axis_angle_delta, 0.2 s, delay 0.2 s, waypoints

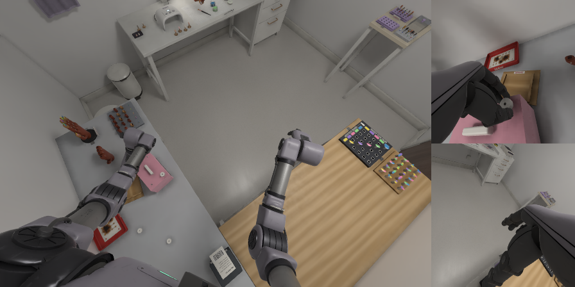R 597 -185 315, 0 0 -100, 100 0 0, 96, tips 15 -12 123, 26 105 124, 5 106 125, -16 106 122, -40 102 103. L 255 519 141, -1 6 -100, 100 -6 -1, 16, tips 15 -29 125, 22 -60 126, 5 -60 126, -12 -43 55, -28 -40 51. Base. Camera 212 21 1052, 34 14 -93, 38 -93 0

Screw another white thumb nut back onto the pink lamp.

right position: 0.0 0.0 0.0
left position: 0.0 0.0 -0.4; rotation: 0.18 -0.92 -0.36 0.1; gripper: 0.2; thumb: 0.2 -1.3 -0.3; index: -0.1 0.9 -0.3; middle: 0.0 0.3 -0.1; ring: 0.0 0.1 0.0; little: 0.1 0.1 0.2
base: 0.0 -0.1 0.0
